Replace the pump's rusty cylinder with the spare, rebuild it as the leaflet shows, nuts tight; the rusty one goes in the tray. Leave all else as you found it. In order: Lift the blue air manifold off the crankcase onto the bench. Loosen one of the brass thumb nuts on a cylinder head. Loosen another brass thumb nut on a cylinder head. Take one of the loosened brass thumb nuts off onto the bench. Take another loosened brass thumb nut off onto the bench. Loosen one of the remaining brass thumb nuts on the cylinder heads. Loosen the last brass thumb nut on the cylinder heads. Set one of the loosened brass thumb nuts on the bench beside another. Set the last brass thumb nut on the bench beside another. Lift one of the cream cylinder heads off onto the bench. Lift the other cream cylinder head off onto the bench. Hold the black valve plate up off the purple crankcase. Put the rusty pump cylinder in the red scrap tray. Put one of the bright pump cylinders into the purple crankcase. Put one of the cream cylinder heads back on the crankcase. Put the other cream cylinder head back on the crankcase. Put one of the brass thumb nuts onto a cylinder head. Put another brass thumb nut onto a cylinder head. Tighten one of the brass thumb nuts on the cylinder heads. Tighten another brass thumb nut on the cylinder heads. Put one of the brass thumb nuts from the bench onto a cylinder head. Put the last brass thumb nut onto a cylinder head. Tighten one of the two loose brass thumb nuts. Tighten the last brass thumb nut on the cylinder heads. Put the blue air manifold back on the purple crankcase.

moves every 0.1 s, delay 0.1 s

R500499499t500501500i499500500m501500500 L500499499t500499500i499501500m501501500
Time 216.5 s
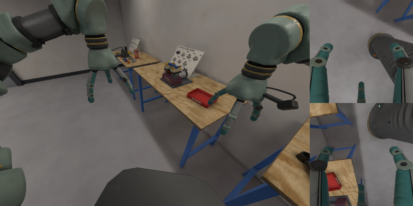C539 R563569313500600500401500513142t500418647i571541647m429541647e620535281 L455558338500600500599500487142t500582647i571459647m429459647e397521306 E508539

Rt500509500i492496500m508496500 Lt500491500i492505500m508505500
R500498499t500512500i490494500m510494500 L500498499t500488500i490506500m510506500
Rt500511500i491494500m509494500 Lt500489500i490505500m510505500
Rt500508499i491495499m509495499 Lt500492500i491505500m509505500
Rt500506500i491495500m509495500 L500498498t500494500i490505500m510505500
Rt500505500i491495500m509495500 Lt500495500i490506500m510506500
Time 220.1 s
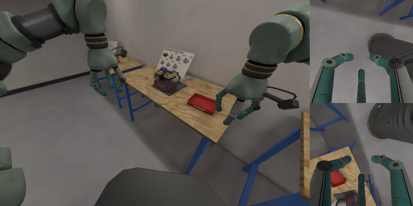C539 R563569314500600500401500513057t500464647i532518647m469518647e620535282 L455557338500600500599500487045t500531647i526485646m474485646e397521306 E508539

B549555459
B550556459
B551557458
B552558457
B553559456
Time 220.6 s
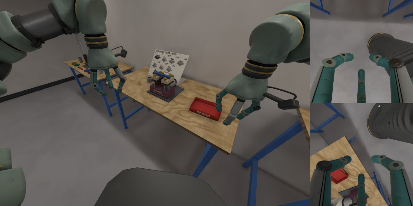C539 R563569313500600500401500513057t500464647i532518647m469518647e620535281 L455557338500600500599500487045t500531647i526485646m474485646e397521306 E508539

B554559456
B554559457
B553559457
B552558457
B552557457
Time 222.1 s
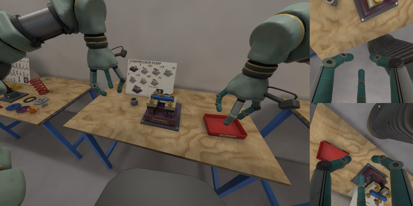C539 R563569313500600499401500513057t500464647i532518647m468518647e621535281 L455557338500600500599500487045t500531647i526485646m474485646e397521306 E508539

B529534475
B526531478
B523527481
B520523483
B517519486
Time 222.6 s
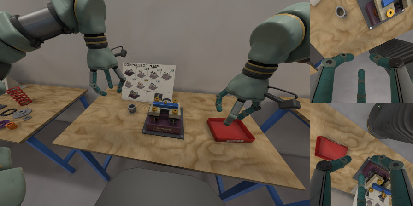C539 R563569313500600500401500513057t500464647i532518647m468518647e621535281 L455557338500600500599500487045t500531647i526485646m474485646e397521306 E508539

B513515489
B510511492
B506507494
hold
hold
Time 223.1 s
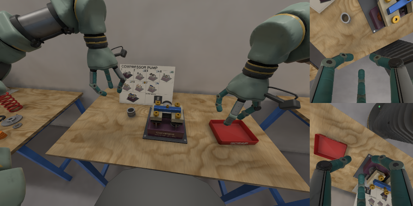C539 R563569313500600499401500513057t500464647i532518647m468518647e621535281 L455557337500600500599500487045t500531647i526485646m474485646e397521305 E508539

hold
E495504
E482515
E469526
E468528
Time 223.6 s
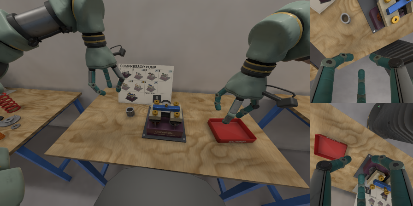C540 R561568315500600500401500511057t500464647i532518647m468518647e619534284 L453557337500600500599500489045t500531647i526485646m474485646e395520304 E506539

hold
hold
hold
hold
hold
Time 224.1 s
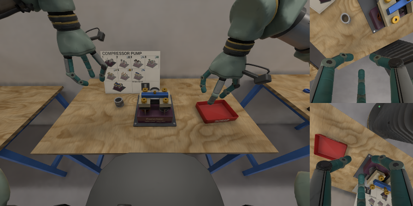C545 R551566322500600500400500500057t500464647i532518647m468518647e612532297 L441555332500600500600500500045t500531647i526485646m474485646e387518293 E500545

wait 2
R489501504500491500500 L503506506500508500500
R476502510500480500500 L507513515500518500500
R457505520500464500500 L512525528500532500500
R442508528500451500500 L515534539500543500500
R430510534500441500500 L517540545500550500500
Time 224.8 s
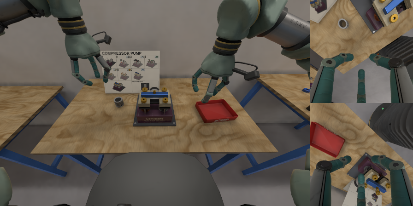C545 R544567326500600499402500478057t500464647i532518647m469518647e607531301 L444559337500600500598500480045t500531647i526485646m473485646e389519295 E500545

R423511536501436500500 L518541546501551500500
R420511537501434500500 L516535539501544500500
R420510536501433501500 L513527529501535500500
R424511534501436501500 L508516518501522499500
R432513531501442501500 L504508508501512499500
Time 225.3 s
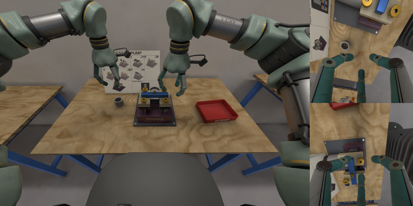C545 R515572339501600499451499413057t500464647i532518647m468518647e582527313 L450573352500600499571500430045t500531647i527485646m473485646e399524304 E500545

R448517524501455501500
R465521516501470501500
R482517508501483501500
L502498499
hold
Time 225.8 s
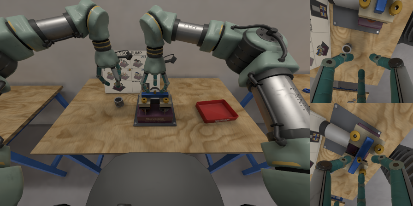C545 R498579347501600499499499400057t500464647i532518647m468518647e562528318 L450575354501600500566500425045t500531647i527485646m473485646e400525305 E500545

hold
hold
hold
R502514499t500508500i492496500m508496500
R503527499t500512500i489494500m511494500 L501498499
R504532499500499500500t500512500i489494500m511494500
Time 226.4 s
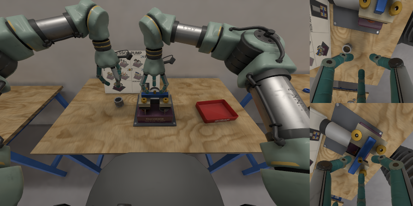C545 R498580348500600500501500400054t500465647i530517647m470517647e562529319 L450575354501600500566500425045t500531647i527485646m473485646e400525305 E500545

R503526499t500502499i498498499m502498499
Rt500505498i493496497m507496497
R501507498t500509497i489493495m511493495 L501498498
Rt500512496i486491494m514491494
Ri490492495m510492495
